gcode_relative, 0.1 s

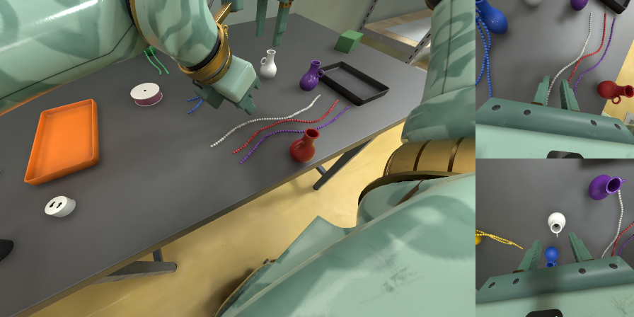R 594 -407 110, 4 -2 -100, -100 5 -4, 54. L 474 -227 58, 3 -54 -84, -99 -12 4, 22. Camera 269 -45 271, 43 -35 -83, -63 -78 0

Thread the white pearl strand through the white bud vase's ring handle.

T1 G91 G1 X-1.2 Y-2.5 Z-0.6 A-1.4 B0.4 C0.8 S53.9
T2 G91 G1 X-0.8 Y-3.3 Z-3.5 A0.2 B-0.2 C-0.5 S22.3
